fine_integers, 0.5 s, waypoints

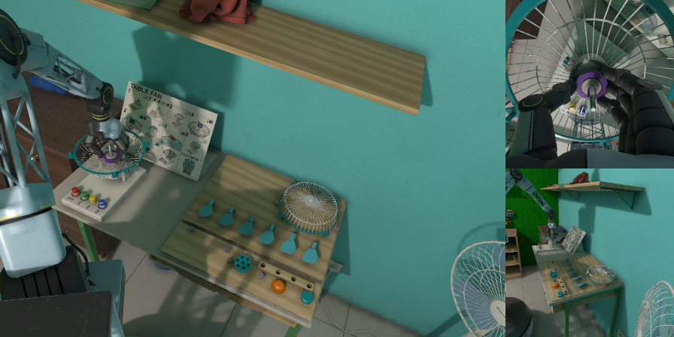R 734 -19 148, 0 -2 -100, -7 -100 2, 52, tips 0 -35 176, 30 27 177, 0 40 178, -30 26 176. Camera -314 -244 1151, 67 -22 -71, -18 -97 14
73443,-1851,14837,31238,-1104,17,5218,0,-3539,17555,3034,2721,17656,0,4010,17827,-3034,2600,17630

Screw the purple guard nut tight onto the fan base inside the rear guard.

73597,-2026,14803,27272,-15309,-119,3740,0,-1685,17061,3034,2397,17601,0,2226,17502,-3034,2282,17578
